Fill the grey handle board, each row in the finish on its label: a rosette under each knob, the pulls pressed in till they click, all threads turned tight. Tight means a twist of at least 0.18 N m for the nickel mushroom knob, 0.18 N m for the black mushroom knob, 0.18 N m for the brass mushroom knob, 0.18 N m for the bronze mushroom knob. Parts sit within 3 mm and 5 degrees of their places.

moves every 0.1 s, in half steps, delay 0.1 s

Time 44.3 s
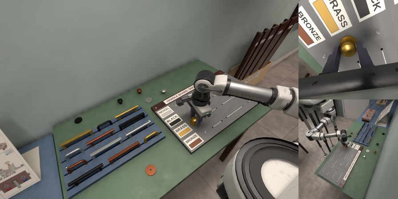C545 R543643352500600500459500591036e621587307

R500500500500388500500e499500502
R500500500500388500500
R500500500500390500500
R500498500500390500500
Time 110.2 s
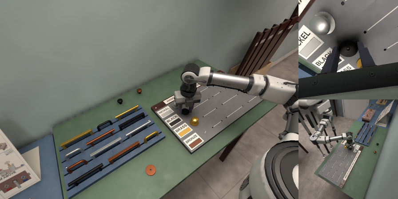C545 R534645368501600500600499506041e615588327

R500482500
hold
R500500500
hold
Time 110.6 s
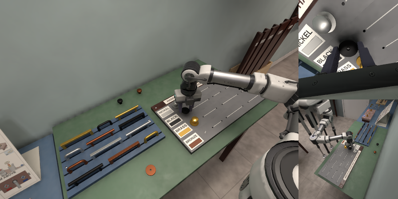C545 R534642368501600500600499506041e615587327

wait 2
R500502500
R499504497499500502500
R497508496
R498510499
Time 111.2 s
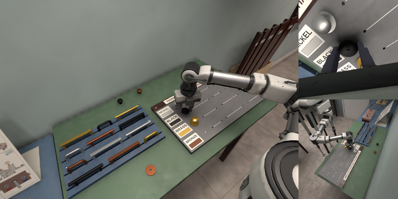C545 R534643367501600500600499506041e615588327

R500510500
R500510500
R500510500
R500510500
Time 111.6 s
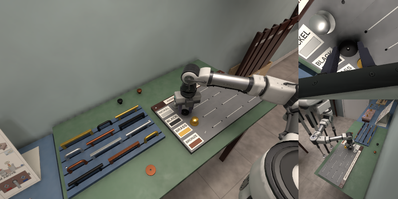C545 R534645367500600500600500506041e615589327

R500510500
R500510500
hold
R500502500
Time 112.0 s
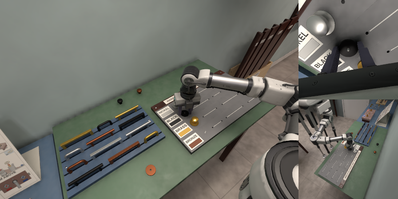C545 R534648367500600500600500506041e615590327

hold
hold
R500502500500500500511
hold
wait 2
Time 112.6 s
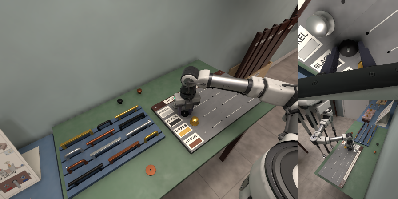C545 R534648367500600500600500506050e615590327

hold
hold
R502484501
R499464502500500500495
R484444505500502500500
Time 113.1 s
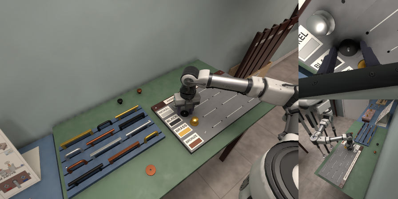C545 R534647367501600500600499506052e615589327

R462434512500504500500
R437446521500508500500
R414466529500510500500
R404484533500512500500e416492557
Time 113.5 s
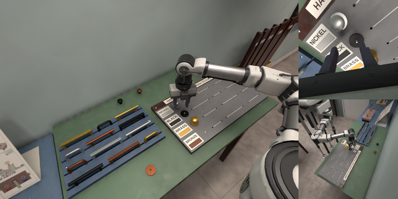C545 R526634370500600500600500503046e608582333

R401496534500512500500e408502553
R401500534500510500500
R401500534502510501500
R401500534502512501500
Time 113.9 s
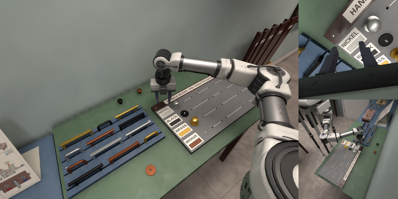C545 R505632378501600500600499494046e588581345

R401500534502512501500
R401500534502510501500
R401500534502510501500
R401500534502512501500
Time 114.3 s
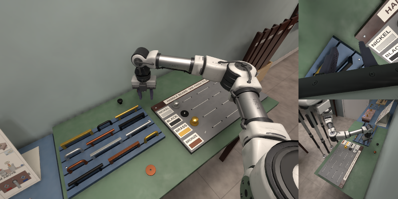C545 R483632385501600500599499486046e567580351

R400500535502512501500
R402504536502510501500
R403512534502510501500
R413528531502512501500
